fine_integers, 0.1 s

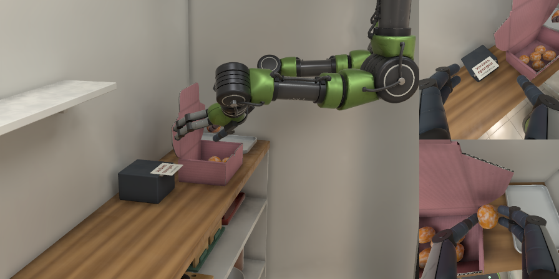R 554 -124 116, 69 -11 -71, -3 -99 13, 30, tips 0 -24 145, 12 23 146, -12 23 147. L 502 222 180, 72 -37 -59, -61 -74 -28, 101, tips 0 59 146, 12 -58 146, -12 -58 146. Base. Camera 124 1448 534, 26 -92 -28, -96 -27 -1
55374,-12385,11555,27920,281,11308,3009,0,-2411,14530,1151,2307,14632,-1152,2307,14679,50211,22228,18008,25222,-11040,13973,10079,0,5939,14553,1152,-5850,14637,-1151,-5850,14637,0,0,0

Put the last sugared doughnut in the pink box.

55412,-5273,11397,29064,22,10198,2820,0,-2375,14545,1151,2299,14692,-1152,2216,14666,50238,22227,17991,25219,-11042,13979,10089,0,5968,14548,1151,-5841,14615,-1151,-5841,14615,8,-6,0
